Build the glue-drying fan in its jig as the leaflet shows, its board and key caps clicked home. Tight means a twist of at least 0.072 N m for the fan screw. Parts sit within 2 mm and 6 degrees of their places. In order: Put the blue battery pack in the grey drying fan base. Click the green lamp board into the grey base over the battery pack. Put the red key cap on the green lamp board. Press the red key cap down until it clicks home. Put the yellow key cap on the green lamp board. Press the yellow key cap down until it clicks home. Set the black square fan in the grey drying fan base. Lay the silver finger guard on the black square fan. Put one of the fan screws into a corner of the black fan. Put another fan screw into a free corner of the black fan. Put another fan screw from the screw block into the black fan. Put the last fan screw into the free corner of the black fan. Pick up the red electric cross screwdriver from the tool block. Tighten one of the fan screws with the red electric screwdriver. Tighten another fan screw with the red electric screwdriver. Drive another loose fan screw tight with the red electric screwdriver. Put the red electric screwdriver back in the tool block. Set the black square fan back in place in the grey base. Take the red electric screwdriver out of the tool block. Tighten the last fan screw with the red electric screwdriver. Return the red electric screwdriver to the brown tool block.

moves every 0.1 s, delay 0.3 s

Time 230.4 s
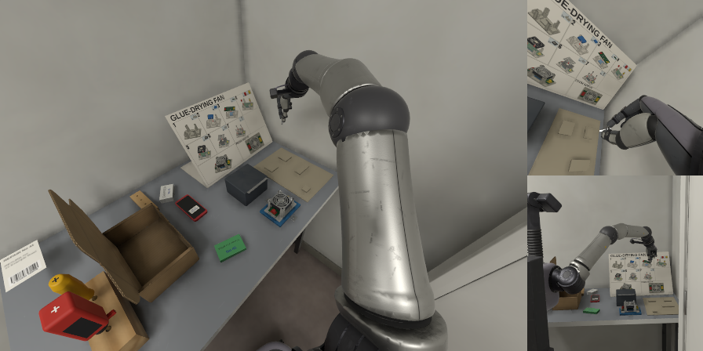C544 R518582403500600500469500595000t512530605i513548605m506537561r492534554e536534308 E473544

hold
R500499493500494500500
R499501486500487500500
R500508478499477500500
R500517471499470500500
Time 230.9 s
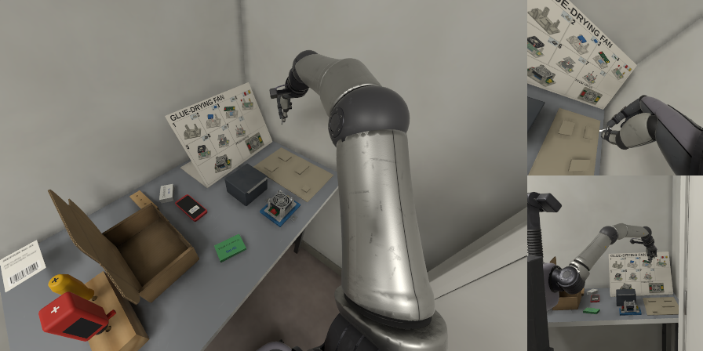C544 R518582403500600500469500595000t512530605i513548605m506537561r492534554e536534307 E473544

R500524467499466500500
R499527466499464500500
R498527466499464499500
R498527466498464499500
